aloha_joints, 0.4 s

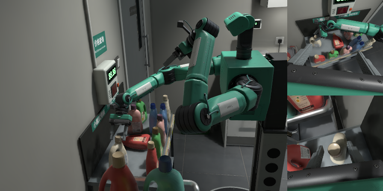R joints 82 -5 -90 54 -75 49 -32, 684 255 1010, 6 66 -75, 99 -11 -2, 58. L joints 99 55 -30 132 -78 106 51, 390 232 1407, 66 -34 -67, -47 -89 -1, 110. Torso joints 690. Base. Camera 307 1362 1716, 18 -91 -38, -98 -17 -7
[1.731, 0.967, -0.529, 2.305, -1.356, 1.845, 0.896, 1.00, 1.433, -0.090, -1.567, 0.946, -1.310, 0.858, -0.567, 0.53, 0.690, 0.000, 0.000, 0.000]

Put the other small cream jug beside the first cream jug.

[1.731, 0.967, -0.528, 2.305, -1.356, 1.845, 0.896, 1.00, 1.428, -0.092, -1.568, 0.946, -1.315, 0.846, -0.570, 0.16, 0.690, 0.000, 0.000, 0.000]
